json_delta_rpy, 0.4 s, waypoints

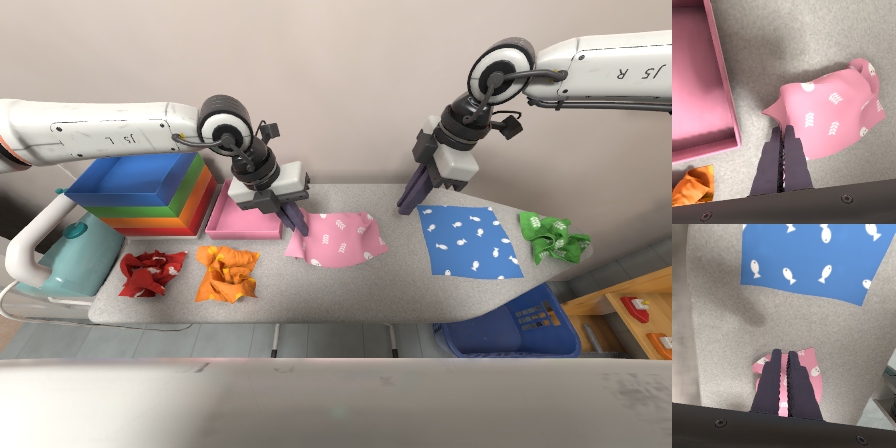R 448 -147 975, 0 20 -98, -100 0 0, 9. L 419 78 927, 0 -26 -97, 0 -97 26, 3. Base. Head 0 55. Camera 142 0 1345, 57 0 -82, 0 -100 0

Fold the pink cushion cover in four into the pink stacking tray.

{"right": {"position": {"x": 0.7, "y": 17.1, "z": -6.6}, "rotation": {"roll": 0.5, "pitch": -0.1, "yaw": 0.0}, "grip": 0.09}, "left": {"position": {"x": 0.0, "y": 0.0, "z": 0.1}, "rotation": {"roll": -0.1, "pitch": 0.0, "yaw": -0.1}, "grip": 0.01}, "base": {"forward": -0.1, "left": 0.1, "turn_left": 0.0}, "head": {"pan": -0.1, "tilt": -0.1}}
